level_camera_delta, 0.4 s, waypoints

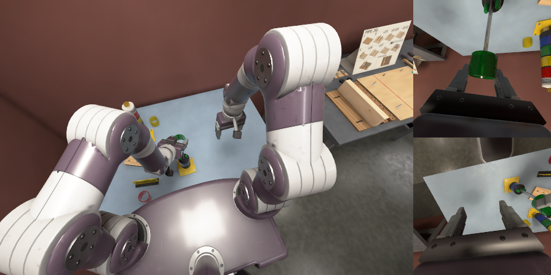R 87 606 368, 0 100 1, -95 0 -30, 76. L -122 673 368, 18 64 74, -97 0 24, 57. Base. Camera 998, 0 87 49, 100 0 0

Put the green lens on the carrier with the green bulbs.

R500500500500500500500 L500604499500500500490 B500500500
